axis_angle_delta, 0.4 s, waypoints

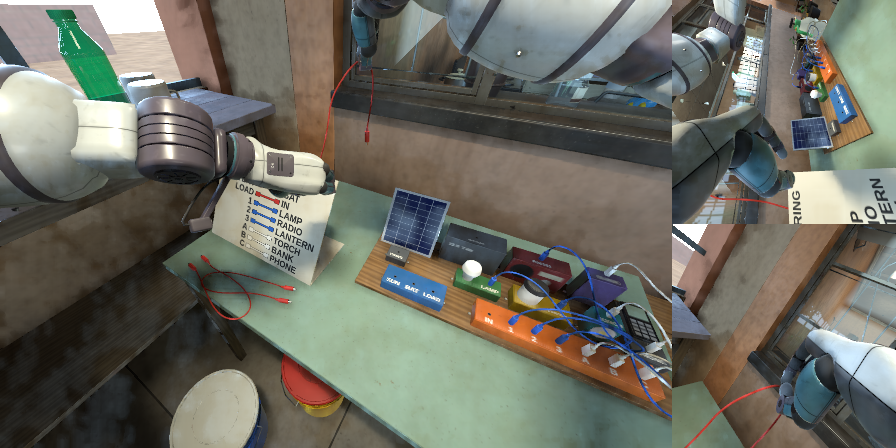R 846 37 506, 49 3 -87, 87 8 49, 0, tips 24 48 134, 28 64 136, 9 56 79. L 643 116 308, 73 -5 -69, -5 99 -13, 11, tips 21 -36 153, 23 -81 155, 9 -54 93. Base. Camera 229 12 586, 75 10 -66, 14 -99 0

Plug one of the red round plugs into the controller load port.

right position: -1.1 -1.1 3.8; rotation: 0.13 -0.46 -0.88 5.3; thumb: 0.1 0.6 -0.4; index: 0.1 -0.5 -0.3; middle: 0.0 -0.1 0.1
left position: 0.0 0.0 0.0; gripper: 1.1; thumb: 0.0 0.0 0.0; index: -0.1 0.0 0.0; middle: 0.0 0.0 0.0
base: 0.0 0.0 0.0
